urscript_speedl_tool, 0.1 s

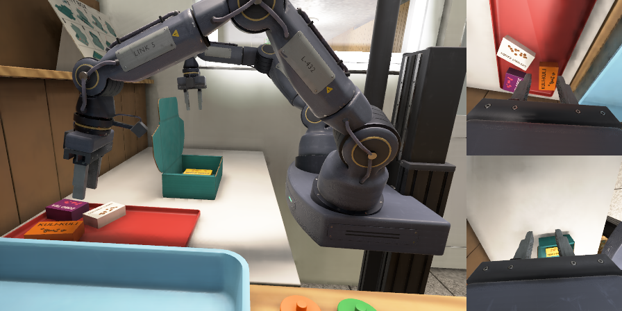R -160 83 1116, 9 100 -4, 99 -9 -5, 40. L -298 209 514, -21 98 -2, 8 0 -100, 47. Base. Camera 323, 1 25 97, 100 -3 0

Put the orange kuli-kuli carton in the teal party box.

speedl(in_tool([0.000, 0.000, 0.000, 0.00, 0.00, 0.00]), a=5) # right
rq_move(163) # right
speedl(in_tool([-0.178, 0.045, 0.052, -0.01, 0.04, -0.10]), a=5) # left
rq_move(70) # left
set_base([0.000, 0.000, 0.00])
